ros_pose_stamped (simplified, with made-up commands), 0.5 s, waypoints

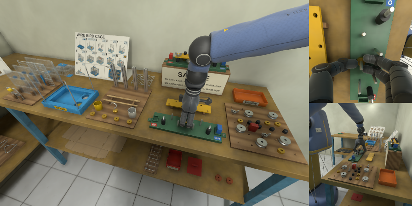R 614 46 16, 0 1 -100, -100 -9 0, 10, tips 0 -18 158, 15 16 160, -15 15 160. Camera 135 27 544, 69 27 -67, 36 -93 0
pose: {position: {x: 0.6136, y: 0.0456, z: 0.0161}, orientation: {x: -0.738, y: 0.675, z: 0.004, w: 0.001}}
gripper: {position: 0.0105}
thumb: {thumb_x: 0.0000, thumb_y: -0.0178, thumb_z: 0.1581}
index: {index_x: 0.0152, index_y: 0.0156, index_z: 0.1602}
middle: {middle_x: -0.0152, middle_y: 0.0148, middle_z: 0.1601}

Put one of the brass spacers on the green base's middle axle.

pose: {position: {x: 0.6133, y: 0.0455, z: 0.0125}, orientation: {x: -0.738, y: 0.675, z: 0.004, w: 0.001}}
gripper: {position: 0.0126}
thumb: {thumb_x: 0.0000, thumb_y: -0.0193, thumb_z: 0.1573}
index: {index_x: 0.0152, index_y: 0.0172, index_z: 0.1602}
middle: {middle_x: -0.0152, middle_y: 0.0166, middle_z: 0.1603}
